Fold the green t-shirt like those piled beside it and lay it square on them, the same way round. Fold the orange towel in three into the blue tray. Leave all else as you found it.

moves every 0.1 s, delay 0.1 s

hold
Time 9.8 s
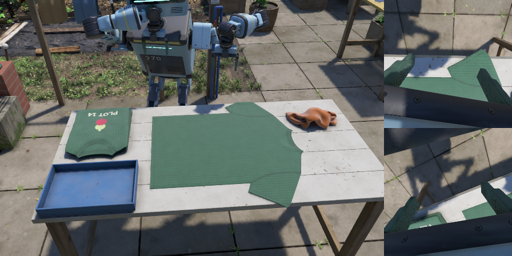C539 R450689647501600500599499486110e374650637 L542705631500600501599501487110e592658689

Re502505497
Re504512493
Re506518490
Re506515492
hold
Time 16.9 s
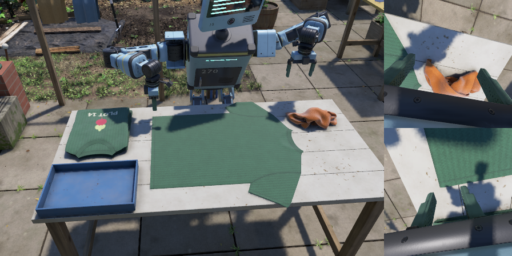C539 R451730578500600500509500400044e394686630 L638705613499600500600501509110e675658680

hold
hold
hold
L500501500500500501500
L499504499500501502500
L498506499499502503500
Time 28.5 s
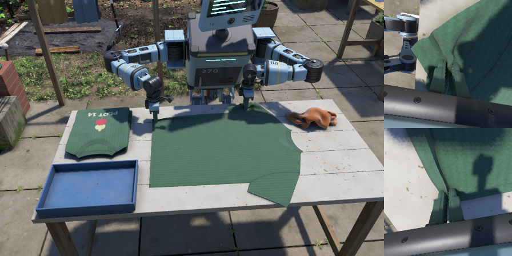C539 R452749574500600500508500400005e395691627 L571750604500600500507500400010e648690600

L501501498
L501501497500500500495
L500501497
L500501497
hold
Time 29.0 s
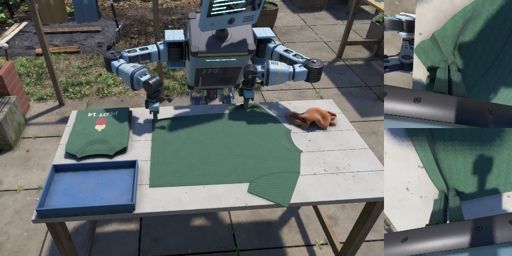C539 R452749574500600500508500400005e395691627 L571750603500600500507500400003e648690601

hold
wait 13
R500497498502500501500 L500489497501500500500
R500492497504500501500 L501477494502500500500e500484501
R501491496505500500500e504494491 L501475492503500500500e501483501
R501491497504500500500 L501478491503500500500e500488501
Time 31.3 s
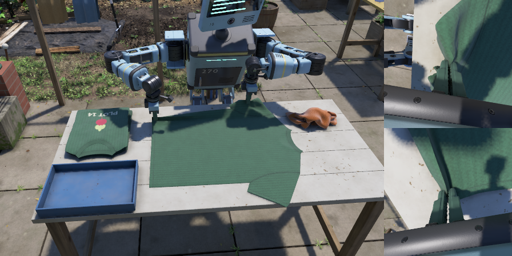C539 R452743571500599512508512401005e398688620 L572734595499600507507507400003e648680601

R501494494504500500500 L501486485502500500500
R501495494504500500500 L501488484503500500500
R500495493504500501500 L501488483503500500500
R500495493505500501500 L501489483502500500500
R500496493505500500500 L501490483502500500500
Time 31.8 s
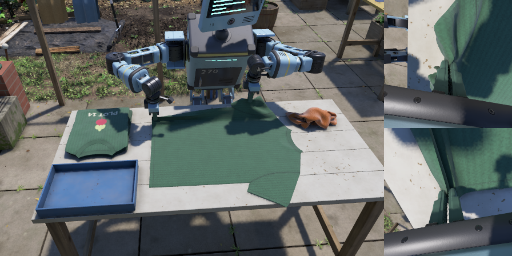C539 R452740568498598520507520402005e401687614 L572726586499599512507512401003e647678601

R501497493504500500500 L502492482503500501500
R501497493504500500500 L502493481
R500497493505500501500 L501494481502500500500
R500498492505500501500 L501495480503500500500
R500499492504500500500 L501496480503500500500e491497495
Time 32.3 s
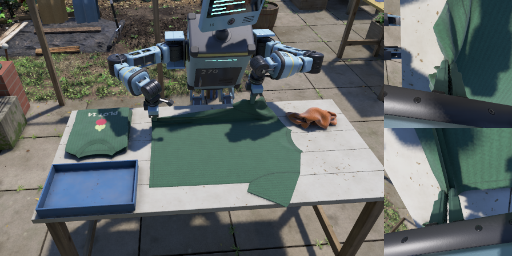C539 R453738564498596529507529404005e405687608 L573722576499599516507516402003e644677599

R501499492504500500500 L501497480502500500500e491497495
R500499492504500501500 L501498480502500500500e491499495
R501499492505500501500 L502500480502500500500
R501499492505500500500 L502501480502500500500
R500500493504500500500e509496490 L501502482502500500500
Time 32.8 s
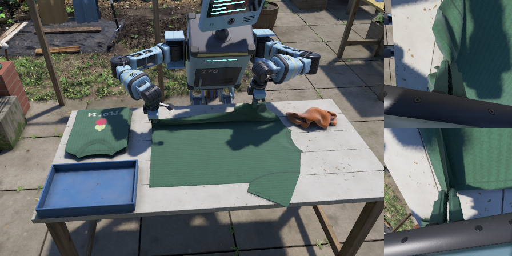C539 R453737559497593537507537407005e410687602 L574721565498598521507521402003e638677596

Re504495496 L500501489
R500500499
L500500500500500500500
hold
hold
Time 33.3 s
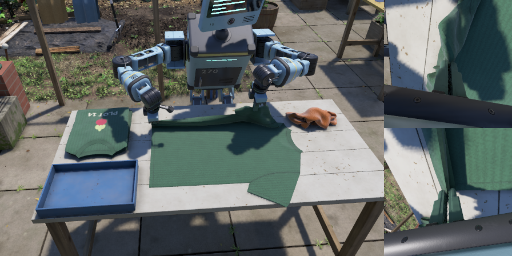C539 R453737557497592540507540409005e412685600 L574721560498597522507522403003e636677594

hold
hold
hold
hold
hold
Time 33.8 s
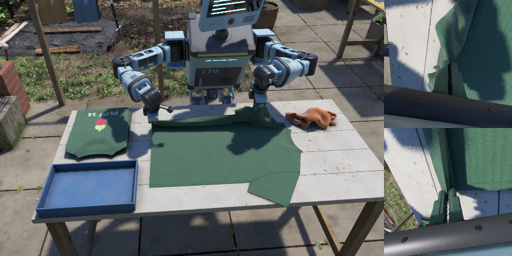C539 R453737557497592540507540409005e412685600 L574721560498597523507523403003e636677594

hold
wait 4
R500500497502500500500 L501502492502500500500
R500501493504500500500e509497491 L501504484503500500500
R501502492505500500500e512495488 L501506481503500500500
R501502492505500500500e512495489 L501507481502500501500
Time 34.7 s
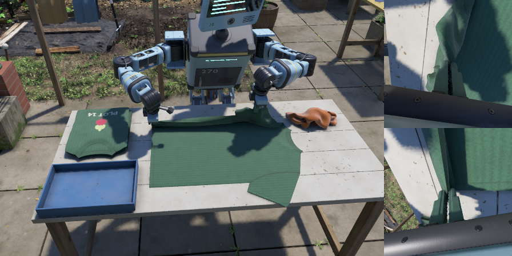C539 R453738556497590543507543410005e414685598 L575722556498597525507525403003e633678593

R500502493505500501500e511497491 L501508483502500501500
R500502494504500501500e510497492 L501509483502500500500
R500503494504500500500e510498492 L501510484502500500500
R501504494504500500500e512497490 L501511485502500500500
R501505495505500501500e513498490 L501513486503500500500
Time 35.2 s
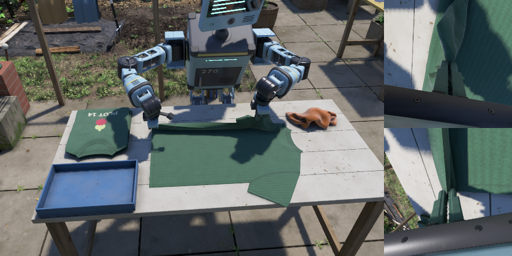C539 R453739552497586551506551414005e420683593 L575727546498596529507529405003e626681589

R500504494504500501500e512500491 L501514486503500500500
R500505495504500500500e511501492 L501515487502500500500
R500506496505500500500e513501491 L500516488502500500500
R501506496505500500500e514502490 L500517489502500500500
R501507496504500500500e513502491 L501519491502500500500
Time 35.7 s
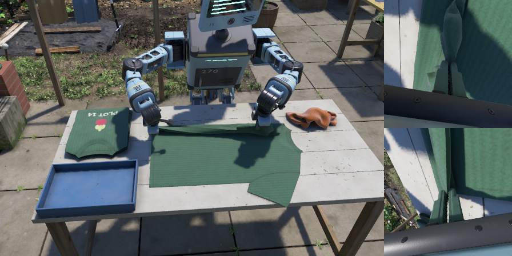C539 R453742549496581559506559420005e429683587 L576735538497594534507534406003e615686586

R500509497504500501500e513504491 L501523492503500501500
R500508497504499501500e512504494 L500523492
R500506499e507503496 L500516496501500500500
L500505499
hold
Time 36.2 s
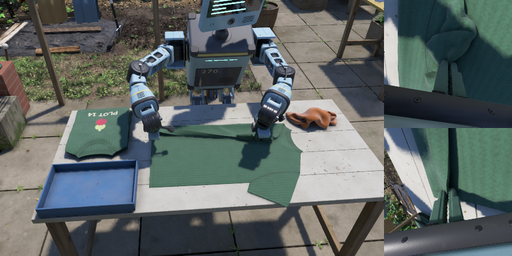C539 R453746547495577564506564423005e433685584 L576745535497593538507538408003e609691585

R500500500
hold
hold
hold
R500500495498500499500 L500500499
R501500491495500499500 L500500498499500500500
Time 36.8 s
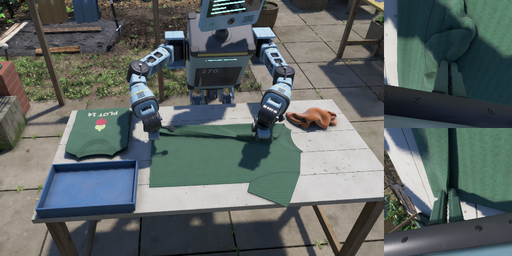C539 R453745547495577563506564423005e433685584 L576746535497593537507537408003e609691585

R501500490494500500500 L500500498
R500500490494500500500 L500499498498500500500
R501500489494500499500 L500500498
R501500490494500499500 L501500499499500500500
R500500494496500500500
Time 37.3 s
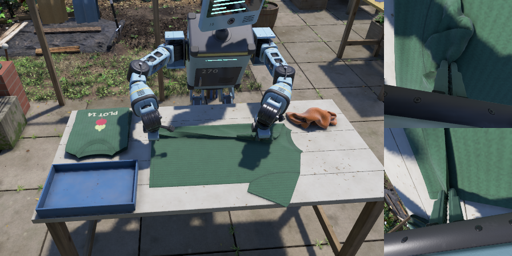C539 R454745542496584555507555417005e434684584 L576745534497594535507535407003e609690585

hold
hold
L500500499
hold
R500500500499500500507 L500500500499500499510
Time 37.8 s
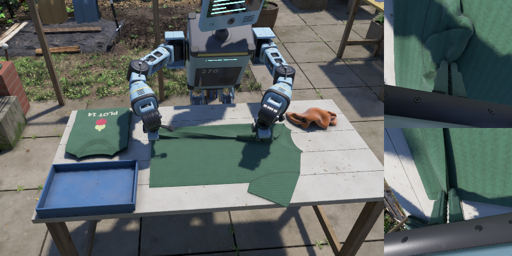C539 R454745541496585553507553415005e433683584 L576745534497594535507535407003e609690585

R501499499497500500500 L500499499497500499500
R501498498495500500518 L500498497495500500520
R500498499494500499500 L500498497495500500500
R499499498493501499500 L500499495495500500500
R500501494491500499500 L501500490493500500500
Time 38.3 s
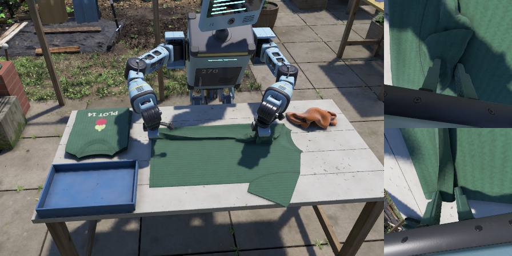C539 R454745540497589546507546411024e430682586 L576745532498596528507528404026e613690585

R501502493490500499500 L501501486491500499500
R501502493489500499500 L501501486491500499500
R500501492489500499500 L501501486491500499500
R500501492489500500500 L501501486491500499500
R501501493489500500500 L501502486491500500500
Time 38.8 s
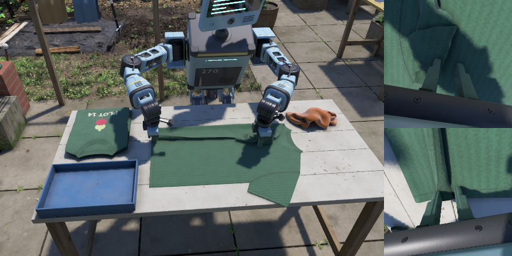C539 R454745536498596527507527404024e424680590 L577745525499599512508512401026e615689586

R501502493489500499500 L501502486491500500500
R500501492491500499500e493496507 L501501486491500499500
R500501490494500499500 L501500485491500499500e502496500
R501500489495500500500 L501499485492500500500e500496499
R501501489495500500500 L501498484492500500500e499498499
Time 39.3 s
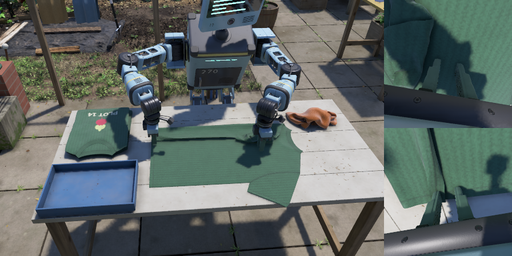C539 R455746531499599511508511401024e420678593 L578746517500600495507495400026e616688586

R501501489496500499500 L501499485492500499500e499498500
R501501489496500499500 L501499485492500499500
R501501488495500500500 L501499484492500500500
R500501489495500500500 L501499485492500500500
R501492491496500500500 L500492489493500499500
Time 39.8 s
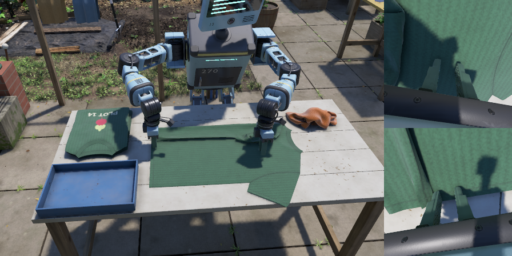C539 R455747525500600502508502400024e422678592 L578745508501598480507480402026e616687586

R500479494496500500500 L500480496494500499500
R500469495496500500500 L500471500495500500500
R500466497496500500500 L500469503495500500500
R501467496496500499500 L501469502495500500500
R500467496496500499500 L500469502496500500500e508481505
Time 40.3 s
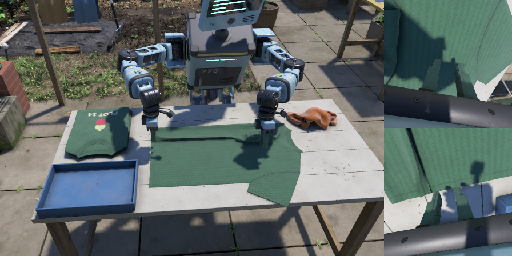C539 R455733522500600494508494400024e421674594 L578733507502595470507470405026e619682587

R500475498 L500477502497500499500
R500488499499500500500 L500489501
hold
hold
hold
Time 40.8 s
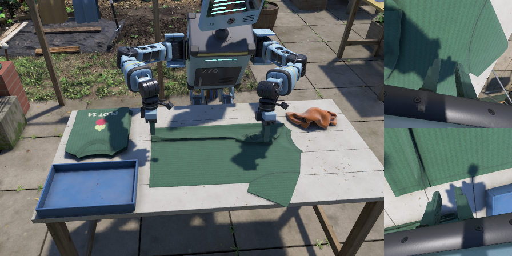C539 R455724521501600491508491401024e420671595 L578725507503594466507466406026e622676589

B501499500
B504495500
R500501500 B508489500
B513484500
L498501499 B518480500
B521475500
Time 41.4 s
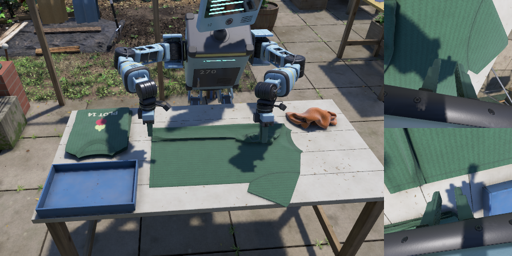C539 R452724518501600491508491401024e416671591 L575724504503594466507466406026e618676585

B524471500
B526469499
B528467499
B529465500
B530464500
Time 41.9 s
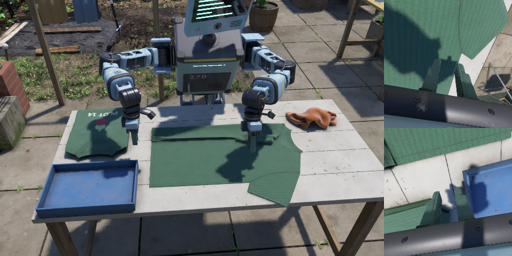C539 R436724503501600491508491401024e401671577 L559725489503594466506466406026e603676570

B530464500
B529466500
B527468500
B525471500
B522474500
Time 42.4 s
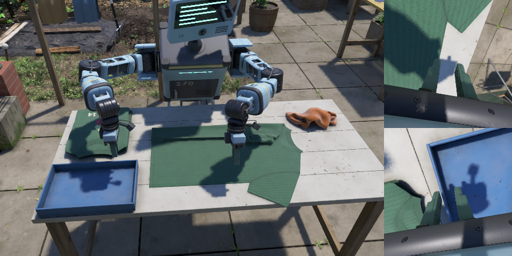C539 R418725485501600491508491401024e383671559 L541725471503594466506466406026e585676552

B519477499
B515482499
B511487500
B506492500
hold
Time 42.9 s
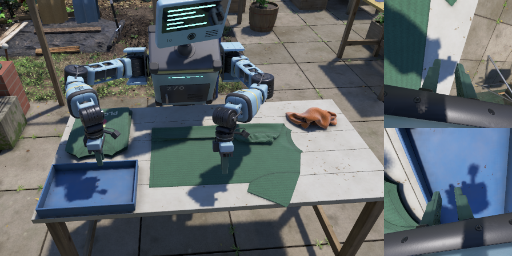C539 R407725474501600491507491401024e373671549 L530725460503594466506466406026e574676541

hold
hold
hold
hold
hold
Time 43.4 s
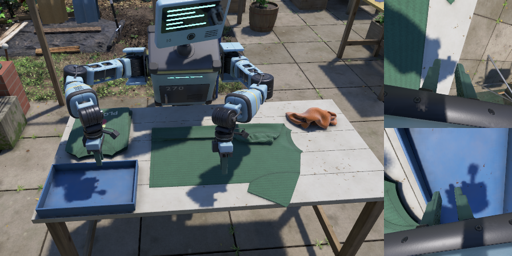C539 R407724474501600491507491401024e372671548 L530725460503594466506466406026e573676541

hold
R501500500 L501500500
R507502500 L506502499501503498500
R515504499501500500503 L513504498501506495503
R520505499 L518505497501508493500
R523505499501500500500 L521506496502510493500
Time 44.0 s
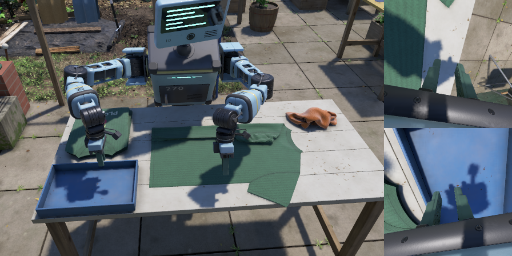C539 R410725474501600492507492401026e373671547 L532725460505594467501467406029e574677541

R525506499501500500500 L522506496502511492500
R528507499502500500503 L524507496502512491500
R529507499 L526508496503512490500
R531507499501500501500 L527508495503513490505
R531508499501500501500 L527508495502513490500
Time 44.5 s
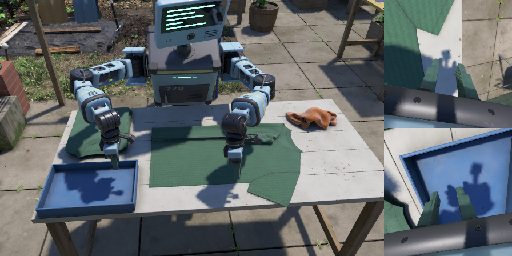C539 R424729473501600494508494400030e381671541 L545729457513594469476473407029e576678541

R532507499502500500504e522499489 L527508495502513490500e505499502
R532507499 L528507495502513489500
R531507499501500500500 L527506495502513490503
R529508500502500500500 L525508495502513491500
R529507499502501500503 L525507495502512491500
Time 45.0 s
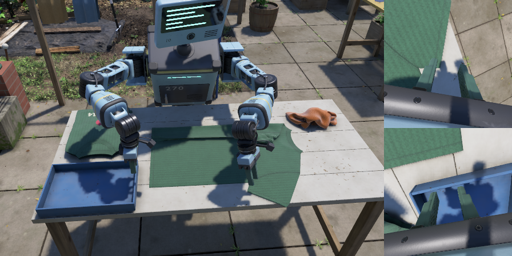C539 R442733473500600497508497400034e394672535 L560733455523592469448485416037e579679542

R527506499 L524506495502511491500
R524506499501500500500 L520505496502510492503
R520505499 L517504496501508493500
R516504500 L515504497501507494500
R509502500
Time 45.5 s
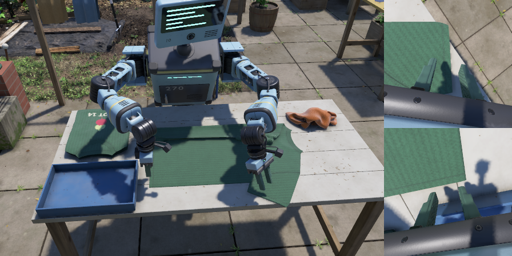C539 R456736472500600500507500400037e405675530 L572736452531589467431497428040e581681543

R503501500 L502500500500501499500
hold
L500500500
L501501499
R500505498 L503505499
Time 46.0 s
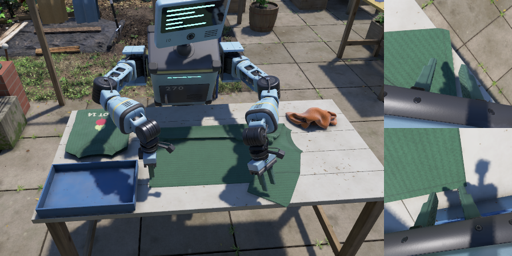C539 R458737472500600500507500400037e407675530 L574737452533588466428500431040e582682543

R501509497 L504509499
R502511496 L505512498
R502511496 L506511498
R501512497 L505511499
R500511497 L505511499
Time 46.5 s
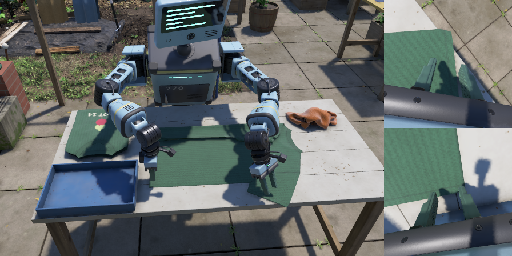C539 R459741471500600500507500400037e409678529 L577742451533588466428500431040e582684543

R500509498 L503509499
R501508499 L501507499
R501508500 L500507500
R500508500 L500507500
R500507500 L500506500
